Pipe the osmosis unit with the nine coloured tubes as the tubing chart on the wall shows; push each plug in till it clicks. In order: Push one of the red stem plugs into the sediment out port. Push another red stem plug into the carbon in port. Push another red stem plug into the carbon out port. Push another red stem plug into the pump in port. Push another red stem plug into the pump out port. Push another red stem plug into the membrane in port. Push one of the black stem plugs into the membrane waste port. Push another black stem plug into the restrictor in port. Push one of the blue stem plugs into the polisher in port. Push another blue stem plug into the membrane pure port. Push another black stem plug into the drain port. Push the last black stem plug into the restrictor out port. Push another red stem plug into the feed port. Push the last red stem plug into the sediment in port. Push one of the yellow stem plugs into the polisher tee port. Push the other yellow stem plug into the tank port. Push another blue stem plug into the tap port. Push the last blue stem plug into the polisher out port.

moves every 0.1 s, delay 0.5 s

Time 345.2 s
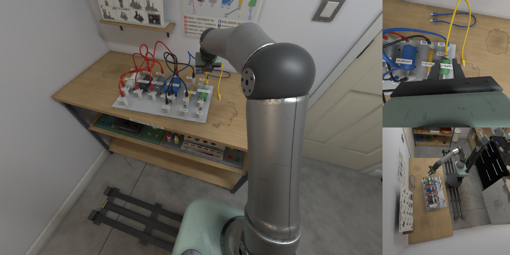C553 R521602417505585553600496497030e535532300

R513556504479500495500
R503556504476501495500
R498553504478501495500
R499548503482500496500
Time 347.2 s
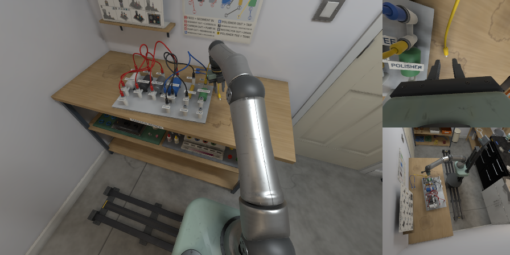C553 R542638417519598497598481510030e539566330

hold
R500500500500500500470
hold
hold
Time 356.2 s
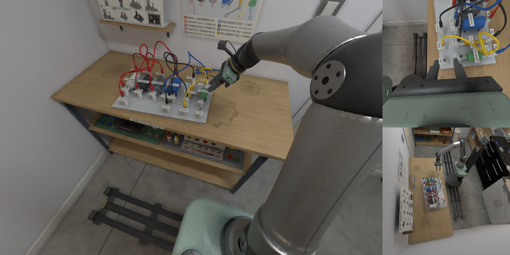C553 R523599380445583514523499597036e551523285

R528506509500491491500
R518504506501494494500
R508502503
hold
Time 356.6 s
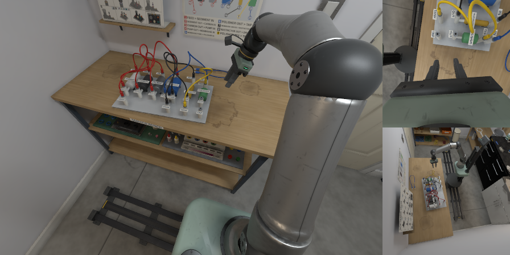C553 R542600387467595501499499600036e553530297

hold
hold
B500504500
B500516500
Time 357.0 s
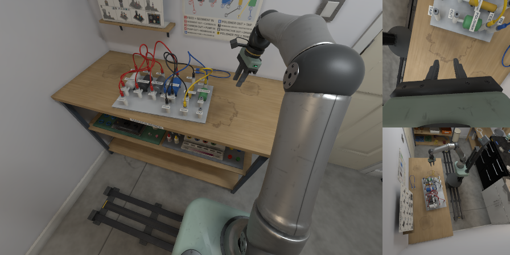C553 R553602391479598498487499599036e554534303

B499532500
B499545501
B500551501
B499550500
B499543500
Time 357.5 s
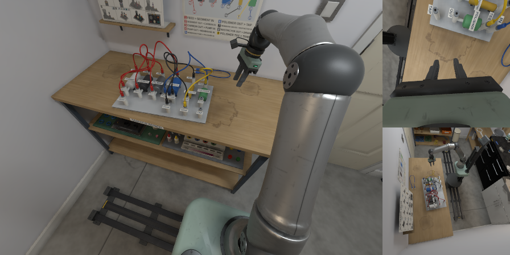C553 R553602391479598498487499599036e554534303

B500530501
B500514500
hold
hold
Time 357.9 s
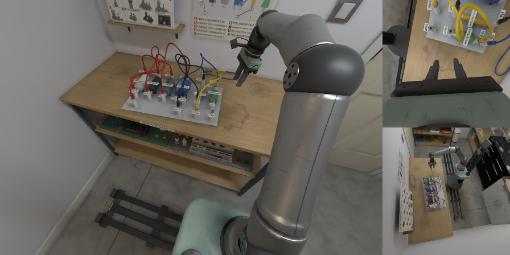C553 R553602391479598498487499599036e554534303

hold
hold
hold
R511507506501496496500
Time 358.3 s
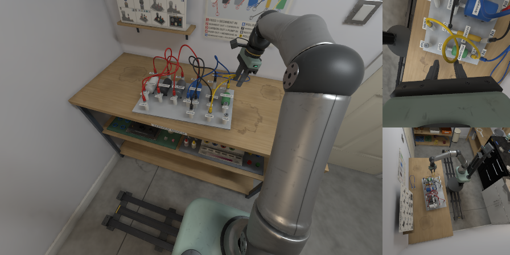C553 R553602391479598498487499599036e555534303

R522514514501492491500
R530521523502489487500
R534524530504486483500
R534526536506484480500
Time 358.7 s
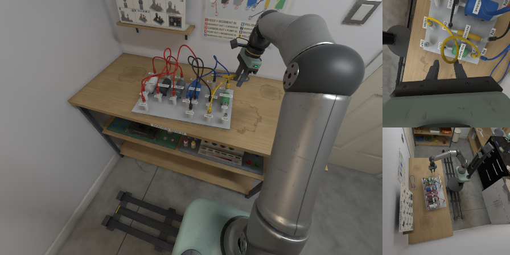C553 R553602391479598498487499599036e554534303

R530527540508483479500
R527526543510482479500
R523524544512482479500
R520523545513483480500
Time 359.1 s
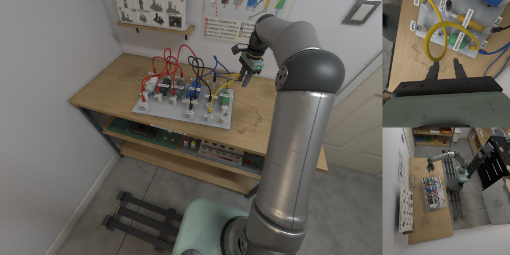C553 R563609398494600499474499597036e555539308

R517522546515483481500
R517524548516483481500
R517524548517483483500
R517525546516484486500
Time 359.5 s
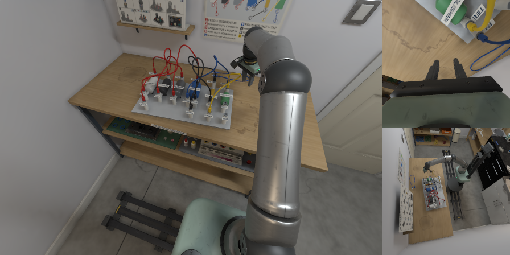C553 R576621416523596514450500587036e553549318

R517523542514487488500
R514521536511490491500
R512520529508493495500
R511515521505496497500
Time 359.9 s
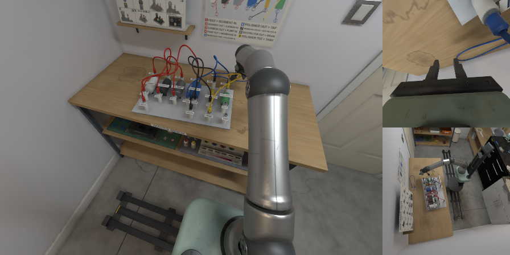C553 R584631436542581541430500571036e549557325

R509512515503498498500
R505506508
hold
hold
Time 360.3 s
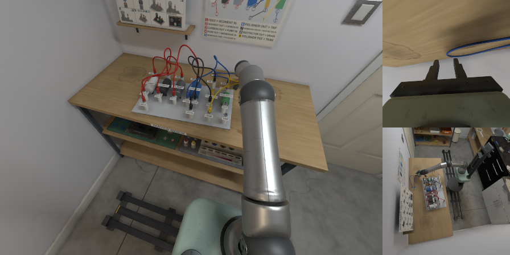C553 R591641453544565562418501558036e549571332

hold
R500501501
R501501502
R502503503
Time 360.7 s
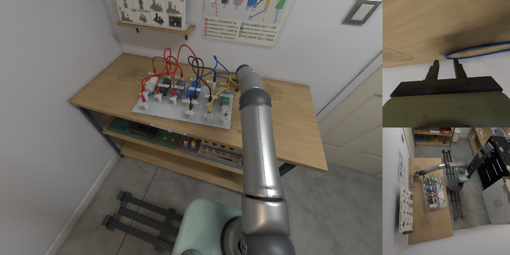C553 R594645459544562565417500555036e552581336

R502503503
R502503503
R502503503
R503503503
R503503503
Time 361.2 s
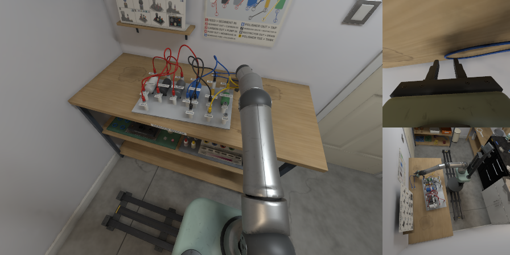C553 R594645459544562565417500555036e552582336

R502502503
R501503503
R502503504
R502504504500500501500
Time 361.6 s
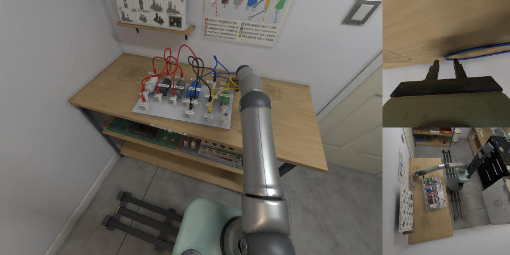C553 R595647460544562565417500555036e554585337

R502503503
hold
hold
hold
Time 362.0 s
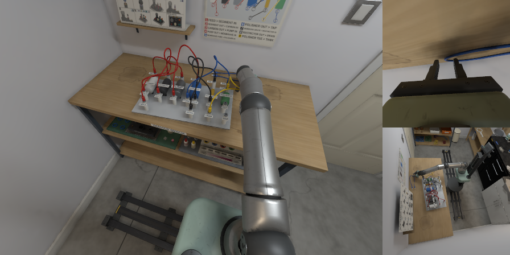C553 R596648462544562565417500555036e555588337

R500500500500499500464
hold
hold
hold
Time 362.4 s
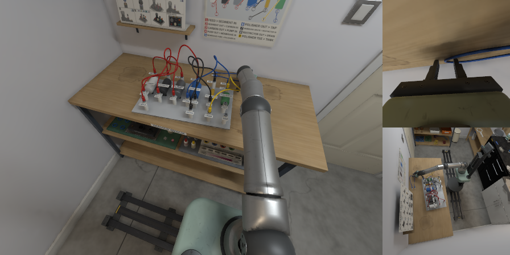C553 R597649463543563565417500555036e556592338

hold
hold
R505490492500503500500
R511480483500506500500
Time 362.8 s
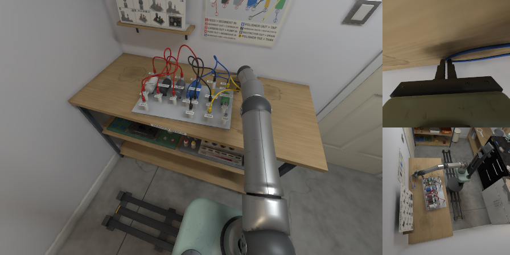C553 R597649463543562565416500555005e557591338

R516475473500508500500
R521478467500511500500e485461489
R524481462500513500500e482466488
R524487460499514500500
R523491457499515500500
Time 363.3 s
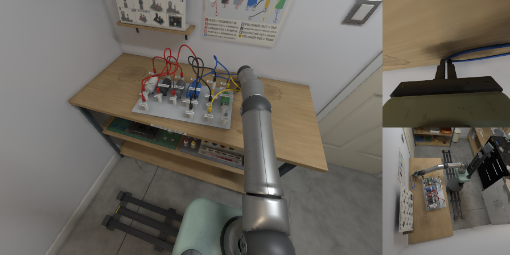C554 R598648461544562565417500556005e556588337

R521494456500516500500
R520497455500515500500
R519499455499515499500
R518499454499515499500
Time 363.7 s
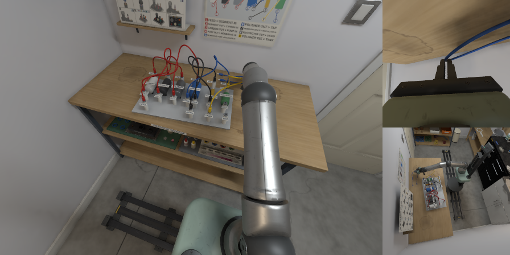C553 R606638448553562558427499568005e550571332

R516501454499515500500
R516503454500515500500
R515505454500516500500
R513507454499515500500
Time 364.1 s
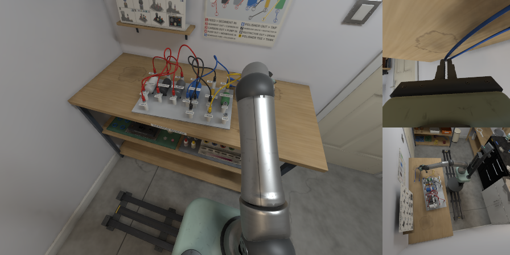C553 R616635429564562545444499583005e543562327

R512510453499514500500
R510515455500512500500e487503500
R509518458500511500500
R508519464499509500500
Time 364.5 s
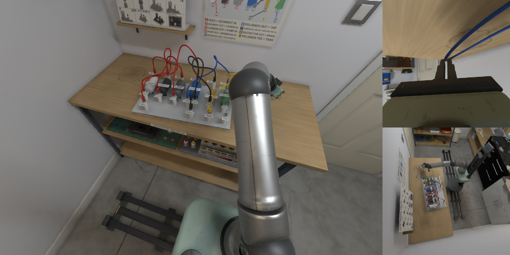C553 R624635408573562529463499593005e537557324

R507518470499507500500
R504516477500505500500
R503512484500503500500
R502506492
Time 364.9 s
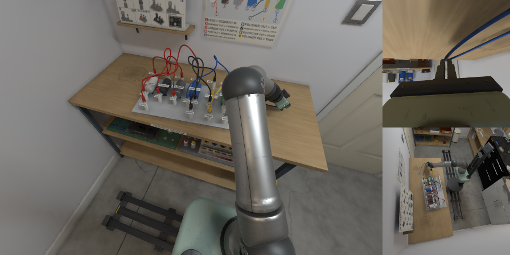C553 R629640388577562514483499599005e532556323

hold
hold
hold
R500501500500500500525
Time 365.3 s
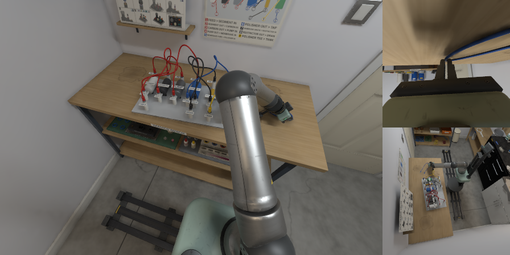C553 R632647374578562505494499600005e529559324

hold
R500500500
hold
R498498500
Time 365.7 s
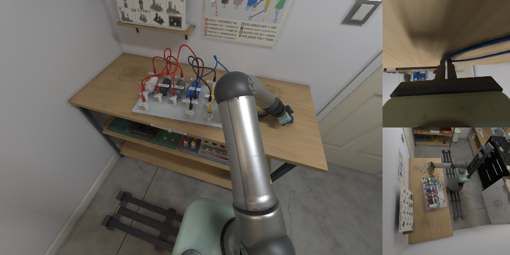C553 R632649372578562504495499600005e529559324

R489491500
R479484500500501500500
R475482502500507504500
R477486505500514508500
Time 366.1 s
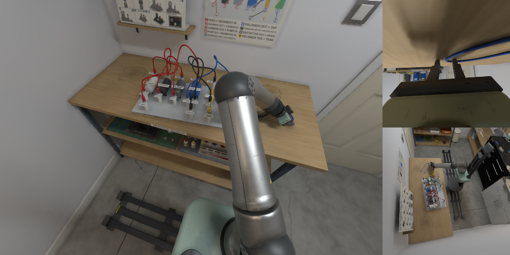C553 R632649372578562504495500600030e529560324

R485492508501520511500
R491499510502524513500
R496503511504526513500e531513514
R497504511505526513500e530517515
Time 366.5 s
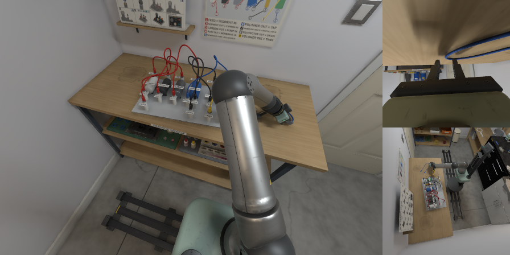C553 R628645372578562504496499600030e526556322

R497504511506525513500
R498504511507525512500
R498505511508526511500
R498505510509526510500
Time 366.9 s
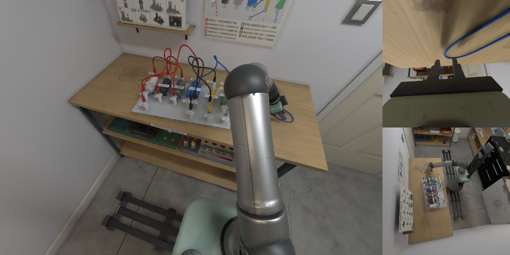C553 R620642375566574485524499597030e535553321

R498504509509526508500
R498504508509527506500
R497504507508527505500
R497503505507527504500
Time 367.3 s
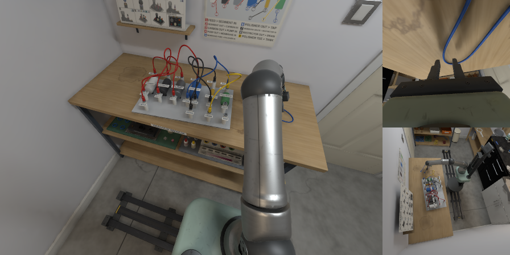C553 R618643380542586471559499581030e548560327

R496503504506528502500
R496503503506529501500
R496502501504528501500e503503501
R496502500502528501500
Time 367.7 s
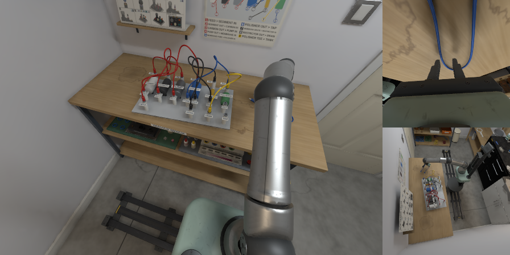C553 R617645384519594470586499550030e559566329

R495502499501528500500
R496501497500529500500
R496501496499529501500
R495501495497528501500
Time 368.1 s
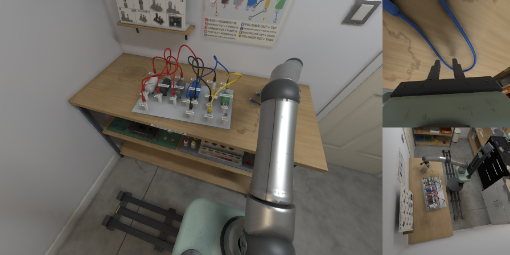C553 R616646386503597475600499510030e564567329

R495500494496528502500
R495500495497528503500
R496500496497528504500
R496499498497528505500e507503500
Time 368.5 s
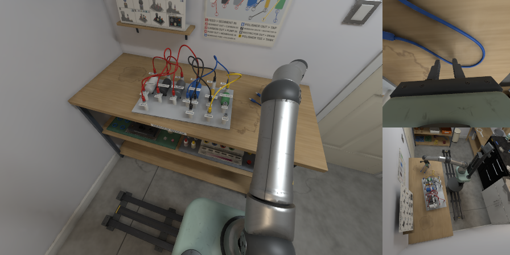C553 R614647386493597478594500467030e564568329

R497498500497528506500
R497497503497528506500
R498496506498528507500
R499496508499527507500
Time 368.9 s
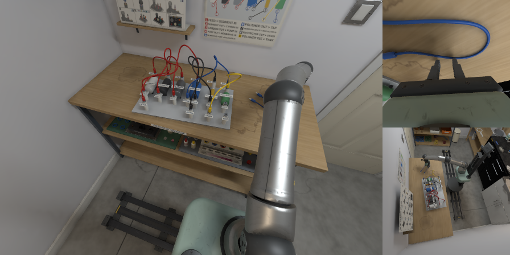C553 R612647384481596479571499430030e566569329

R500494511499527508500
R500493514500528508500
R502493518501527509500
R503491521502527509500
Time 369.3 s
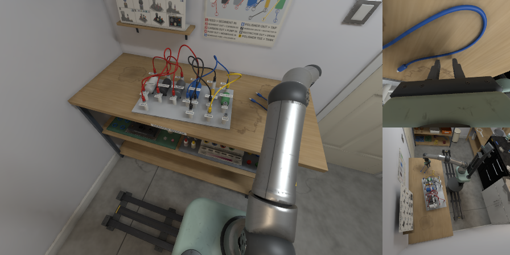C553 R610646384465593487535500406030e570569328

R505492525503527509500e506500498
R504490529505527509500
R504492532506527509500
R503493533506526509500
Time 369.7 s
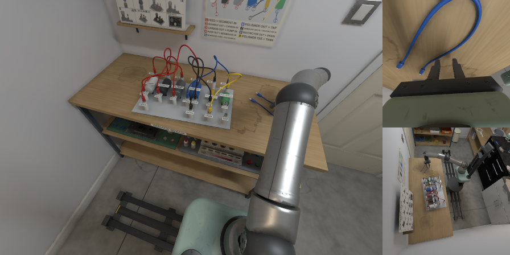C553 R610644388452588503493500400030e575569326

R499498534506524507500
R496503532506520505500
R493507525505513503500
R493509517503507501500
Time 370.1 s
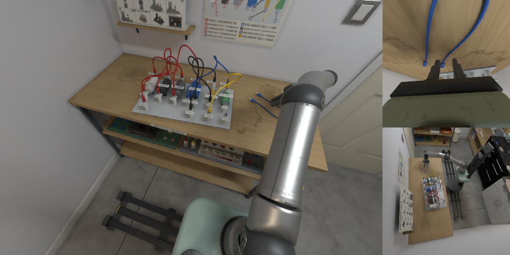C553 R611640399447580528454500411030e578568325

R496506508
R498502503
R500500500500500500500
R499500500
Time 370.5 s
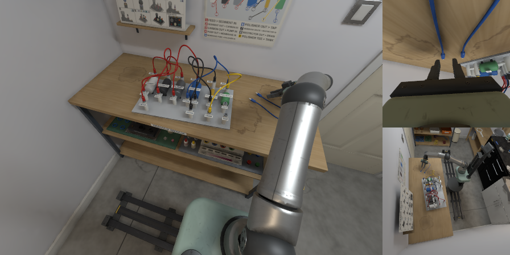C553 R611639414452571552426500433030e577567325

R499501501
R496506505
R493511508500499500500
R491513510
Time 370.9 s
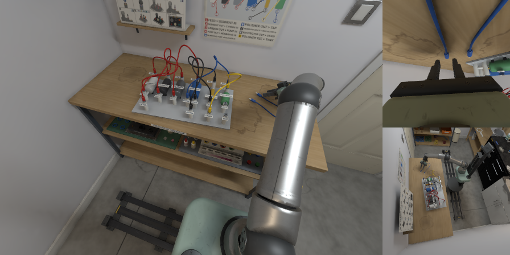C553 R609642418455569557422500438030e576568326

R491513511
R492511509e496511507
R495509506
R498504503
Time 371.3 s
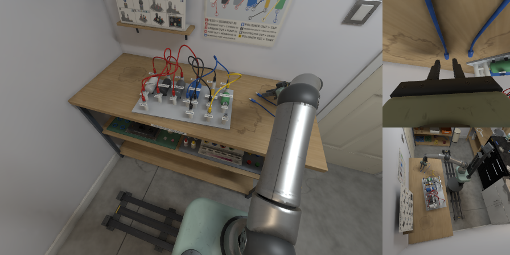C553 R608643420455569557422500438030e576569326

hold
hold
R500500500500500501470
hold
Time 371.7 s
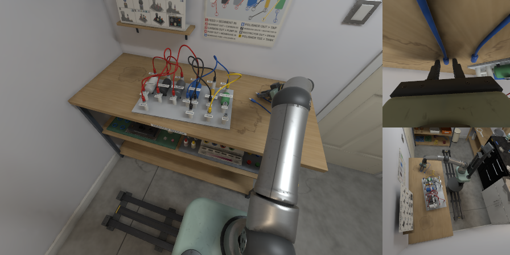C553 R605649424455569556422500437030e574574329

R500500500
hold
hold
hold
R502487497
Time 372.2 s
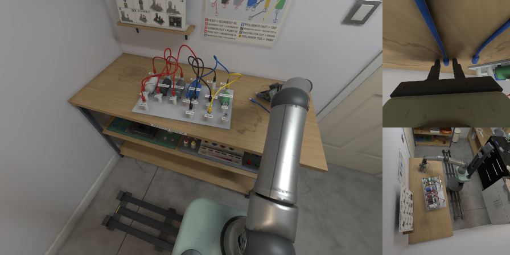C553 R604649424454569556422500437029e574575329

R504473494
R502461490499497498500
R498456485497492497500
R490455475494485495500
R484460467493479493500e489480492
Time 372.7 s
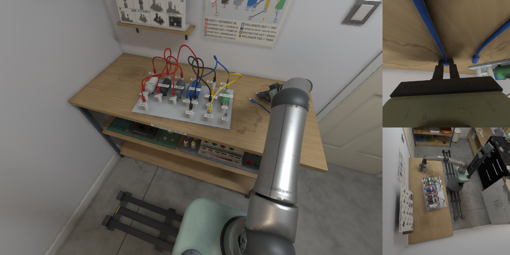C553 R604649424454569556422500437013e574575329

R480464465493475491500
R480468464493474490500
R481470464493474490500
R482471466494475489500
